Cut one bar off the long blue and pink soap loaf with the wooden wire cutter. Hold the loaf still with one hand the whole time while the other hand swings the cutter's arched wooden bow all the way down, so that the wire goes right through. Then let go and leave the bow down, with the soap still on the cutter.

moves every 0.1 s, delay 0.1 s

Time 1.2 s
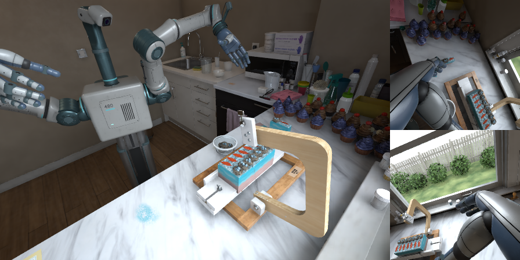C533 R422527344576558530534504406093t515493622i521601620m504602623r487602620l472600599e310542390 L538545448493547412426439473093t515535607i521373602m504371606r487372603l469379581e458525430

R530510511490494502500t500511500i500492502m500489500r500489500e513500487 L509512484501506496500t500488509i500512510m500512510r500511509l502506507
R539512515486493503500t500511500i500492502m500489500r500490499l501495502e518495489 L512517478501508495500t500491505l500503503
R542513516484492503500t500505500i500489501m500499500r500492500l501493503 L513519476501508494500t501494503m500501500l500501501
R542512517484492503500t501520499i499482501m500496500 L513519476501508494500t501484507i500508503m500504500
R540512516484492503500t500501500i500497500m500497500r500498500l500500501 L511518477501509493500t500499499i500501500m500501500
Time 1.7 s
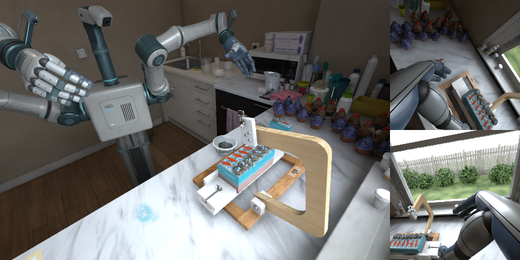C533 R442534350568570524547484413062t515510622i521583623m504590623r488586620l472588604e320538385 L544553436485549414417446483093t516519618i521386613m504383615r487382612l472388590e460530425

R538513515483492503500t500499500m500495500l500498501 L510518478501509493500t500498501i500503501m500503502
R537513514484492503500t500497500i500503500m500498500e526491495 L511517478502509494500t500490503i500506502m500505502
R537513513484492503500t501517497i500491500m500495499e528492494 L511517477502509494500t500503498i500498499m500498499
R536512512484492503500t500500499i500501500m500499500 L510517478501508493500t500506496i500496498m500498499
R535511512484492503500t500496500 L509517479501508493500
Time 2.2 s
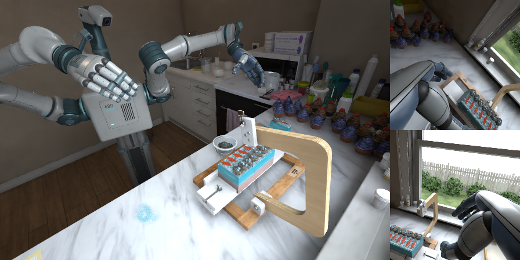C533 R460540356560579512560465428047t516519621i521579623m504584623r488586619l472586605e331533382 L548562425477553418410456496093t516514619i521390614m504386616r487383612l472388590e462534422

R534511512483492503500m500502500 L508516480501509494500t499505498i500497499m500499500
R532511511484492503500 L508516481501509494500
R531512510484492503500 L508515482501509493500
R531512509484491503500 L507515481501509493500
R530511508484492503500 L507515482501508494500
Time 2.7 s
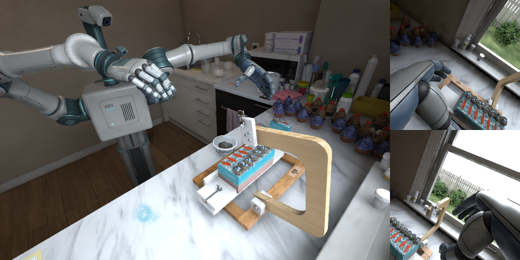C533 R480547361552585494575451455059t515511622i521585623m504585623r488586619l472586605e350529382 L552572414470558424406469513093t515521616i521385612m504383615r487383612l472388590e466540418

R528510508484492503500 L507515483501508494500
R527510508483492503500 L506514484501509493500
R526510507483492503500 L505514484501509493500
R525510506484492503500 L505513484502509494500
R524510505484491503500e523508498 L504513484502509494500
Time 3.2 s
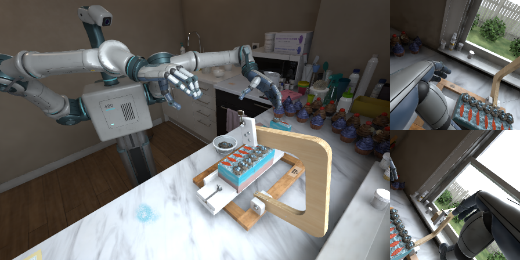C533 R495553364548584475584448483059t515511622i521585623m504585623r488586619l472586605e365529383 L555580405465563431406480529093t515521616i521385612m504383615r487383612l472388590e469543417

R524510504484491503500e523509497 L504513485501509494500
R522509503484492502500e521508499 L503513486501508494500
R521510503483492503500 L503512487501508493500
R520510502484492503500 L502512488501509493500
R519508501484492503500 L502511488501509494500
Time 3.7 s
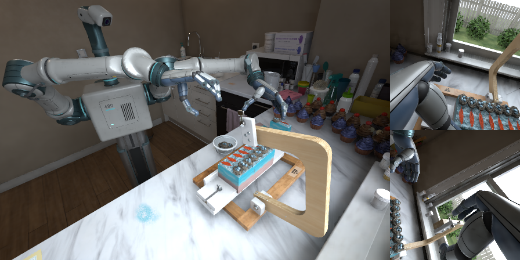C533 R506558365547578459588453510059t515511622i521585623m504585623r488586619l472586605e374533382 L556587398462568438410489543093t515521616i521385612m504383615r487383612l472388590e471545416

R518509501484492503500 L502511488501509494500
R517509500484492503500 L501511489501509493500
R516508499484492503500 L500511490501508493500
R514508498484491503500 L500510491502508494500
R513508497484491503500 L500509491502509494500
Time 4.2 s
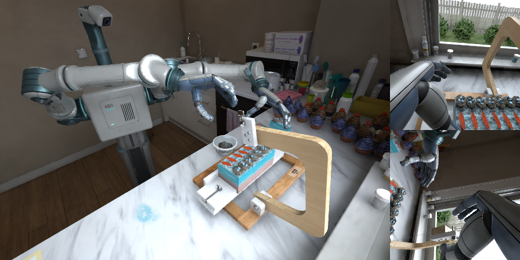C533 R516563364549566443587468539059t515511622i521585623m504585623r488586619l472586605e386541381 L556594392461575446419500559093t515521616i521385612m504383615r487383612l472388590e474548415

R513508496483492503500 L499510491501509494500e504506498
R512508496483492503500 L499510492501509493500
R511508495484492503500 L498509493501509493500
R509508494484492503500 L497508493501509494500
R508506493485492503500 L497507494501508495500
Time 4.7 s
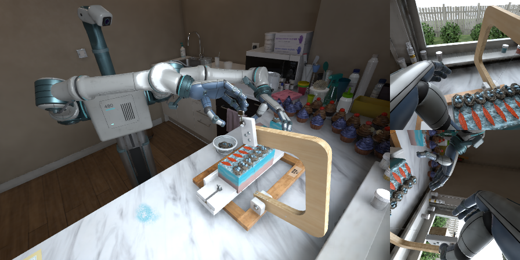C533 R523566361555550433581490558059t515511622i521585623m504585623r488586619l472586605e392548380 L555599388462580455431508572093t515521616i521385612m504383615r487383612l472388590e476550415

R506505494488494502500 L498506496501506496500
R503503497493496501500 L499504498501504497500
R501501499
R500499500499500500500
hold
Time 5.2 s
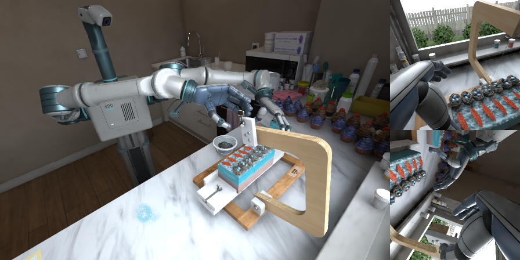C533 R524568359558544431577500564059t515511622i521585623m504585623r488586619l472586605e394551379 L555601387463583458436510577093t515521616i521385612m504383615r487383612l472388590e476550415

R500500500t500501500i500499500m500499500r500499500l500499500 Lt500499500i500501501m500500501r500502501l500501501
R503503495501500501500t500512500i500488500m500488500r500488500l500489502 L497506498t500495502i500505503m500504503r500506504l500504504
R507507488502500502500l500490502 L492516494i500505503
R510510484503500502500i500489500m500488500r500488500l500493502 L489523490i500506503m500506503r500506503l500505503
R512512483503500502500i500488500m500488500r500488500l500489501 L489525488i500504503m500505503r500506504l500504503
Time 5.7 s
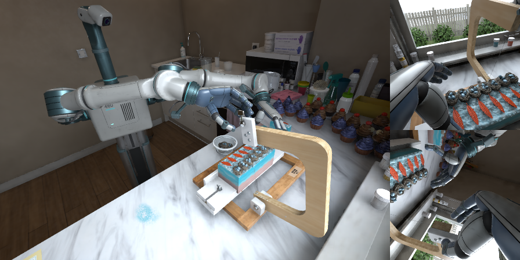C533 R527570355557547432577500564037t515521622i521573623m504574623r488574620l472577607e397556379 L552607385463583458436510576093t515517618i521390615m504387618r487388616l472392594e474552413

R511510485502500502500t500502500i500494500r500495500l500490501 L491522490i500504503m500505503r500506503l500504503
R509508488t500503500i500499500m500501500r500494500l500493500 L493517493t501499501i500504502m500504502r500505502l500505503
R505505490t500508500i500500499r500497500l500497500 L494512495t500497502i500506503m500505502r500507501l500506504
R502504492501501500500t500502499i500491499m500496499r500499500l500494500 L496507495t500496502i500506502r500501500
Rt500508497i500487498m500492498r500496499 L497505496t500496502m500504501r500498499l500502501
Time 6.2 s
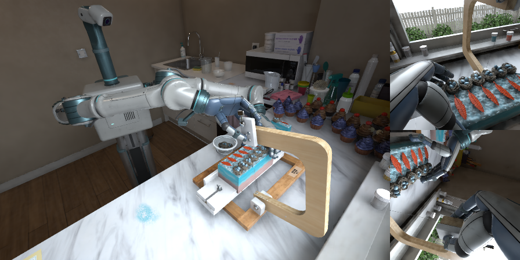C533 R531574351556549434576500564030t515526622i521570623m504572623r487569620l472567608e404562383 L549614382463583457436511576093t515515619i521396619m504394622r487395619l472399599e472555411

Rt501515494i499482497m500490498r501493498 Lt500495502m500503501l500501501
R498501495t502520493i499482496 Li500496499m500506501r500498499l500503502
Rt503522492i499482496m500492498l500499500 Lt500496501m500506500r500499500
Rl500498500 Lt500501500r500499500l500504502
Rm501492498 Lm500504500l501500500
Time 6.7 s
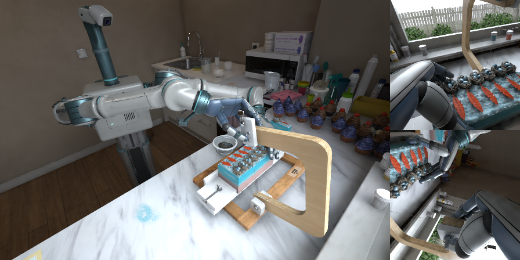C533 R532574351556550434577499564026t515526621i521567623m503568623r488568620l472561608e405563383 L548615381463583458436511576093t515510622i521394618m504402623r488388616l471403601e472556410

Lm500505500r500501500
Lm500505500l500499500
Lm500505500
Lt500495501i500504501m500501500
Lt500485503i500508503m500504501
Lt501475503i500512504m500506500r500502501l501501500
Lt501473502i500511503m500508500r500503501l501502501
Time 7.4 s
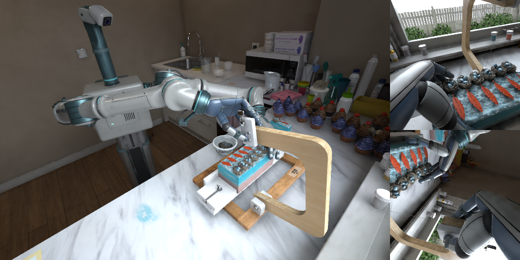C533 R532574351556550434577499564026t515527621i521567623m504568623r488568620l472560608e405563383 L548615381463583458436510576093t515509622i521397619m504406623r488389616l471402600e472556410

Li499512503m500508500l500501500
Lm500508500l500496498
Lr500501500l500501500
Lr500499500
R496501496498500499500 L498500498m500509500l500499499
R492503502496501497500e484494486 L497500497l500495497
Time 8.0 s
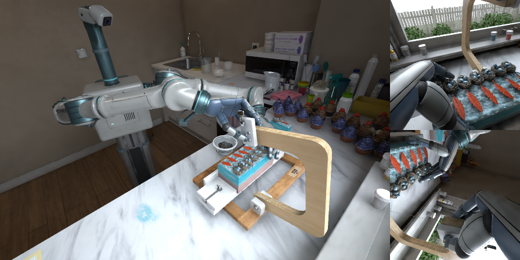C533 R532574351556550434577499564026t515527621i521567623m504568623r488568620l472560608e405563383 L548615381463583458436510577091t515508622i521398620m504406623r488391617l472402600e472556410

R488505507494501495500 Lr500503501
R486507510494500495500
R486508510494500495500 L497501498
R486509510494501495500e483478498 Lr500501500
R485512511494500495500e484496489
